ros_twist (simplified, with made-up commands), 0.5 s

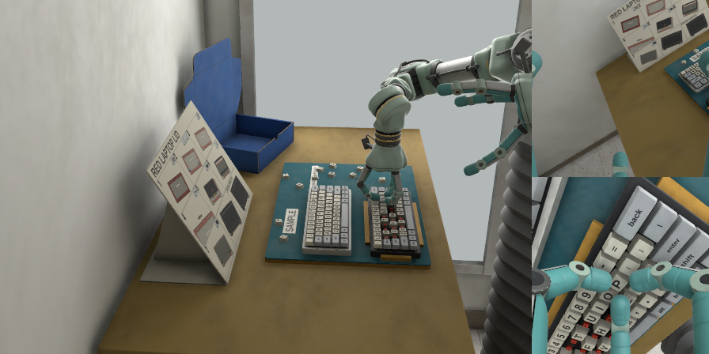R 342 -347 41, 0 1 -100, -86 52 0, 18, tips 0 -17 133, 15 9 133, -15 8 133. L 483 41 402, 68 -63 -37, -67 -74 5, 142, tips 0 82 147, 71 -41 147, -71 -41 147. Camera 1205 839 802, -38 -82 -43, -90 43 -2

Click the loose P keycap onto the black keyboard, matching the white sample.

right_twist: {linear: {x: 0.002, y: -0.003, z: 0.003}, angular: {x: -0.01, y: 0.01, z: 0.00}}
right_gripper: {position: 0.000}
right_thumb: {thumb_x: 0.000, thumb_y: 0.017, thumb_z: 0.000}
right_index: {index_x: -0.016, index_y: -0.009, index_z: -0.001}
right_middle: {middle_x: 0.017, middle_y: -0.010, middle_z: -0.001}
left_twist: {linear: {x: 0.000, y: 0.000, z: 0.000}, angular: {x: 0.00, y: 0.00, z: 0.00}}
left_gripper: {position: 0.142}
left_thumb: {thumb_x: 0.000, thumb_y: 0.000, thumb_z: 0.000}
left_index: {index_x: 0.000, index_y: 0.000, index_z: 0.000}
left_middle: {middle_x: 0.000, middle_y: 0.000, middle_z: 0.000}
